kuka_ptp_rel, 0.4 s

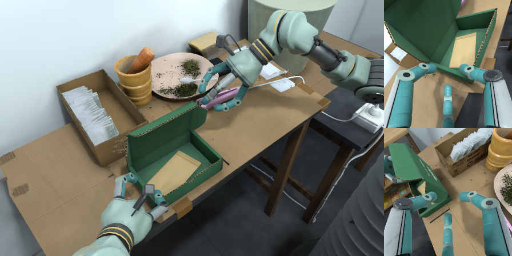R joints 49 -2 -38 84 74 -90 146, 585 153 140, 29 70 -65, 44 -70 -56, 51, tips 0 -34 146, 29 17 146, -29 17 146. L joints 14 32 28 83 112 -106 58, 518 417 56, 61 -62 -49, -72 -69 -2, 52, tips 0 34 146, 29 -17 146, -29 -17 147. Torso joints 326. Base. Camera 179 539 619, 54 -43 -72, -64 -77 -2

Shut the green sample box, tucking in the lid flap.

R: PTP_REL {A1 7.10, A2 -1.98, A3 0.39, A4 -14.47, A5 6.60, A6 1.17, A7 -6.54}
R: GRIP(51.0)
L: PTP_REL {A1 -0.09, A2 -0.08, A3 0.06, A4 0.03, A5 -0.04, A6 0.02, A7 -0.12}
L: GRIP(51.8)
SET_torso({t1 1.0})
